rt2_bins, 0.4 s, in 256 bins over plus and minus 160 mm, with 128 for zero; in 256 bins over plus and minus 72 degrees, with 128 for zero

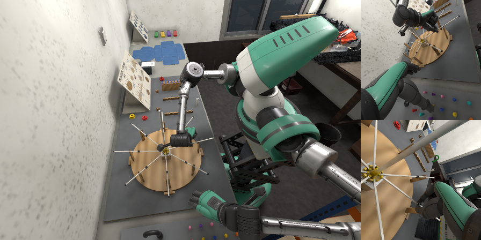R 383 19 116, -41 -2 -91, -3 -100 3, 0, tips 15 36 124, 16 54 126, 6 45 63, -10 42 56, -22 42 50. L 379 349 176, 0 1 -100, -57 82 1, 96, tips 15 12 123, 21 -106 124, 4 -106 125, -12 -107 122, -28 -104 102. Base. Camera 494 516 826, -8 -68 -73, -99 14 -2

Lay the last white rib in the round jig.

0 129 128 119 127 128 128 255 128 127 128 127 129 129 128 128 128 128 128 128 128 128 128 128 128 128 128 128 128 0 128 128 128 128 128 128 128 128 128 128 128 128 128 128 128 128 128 128
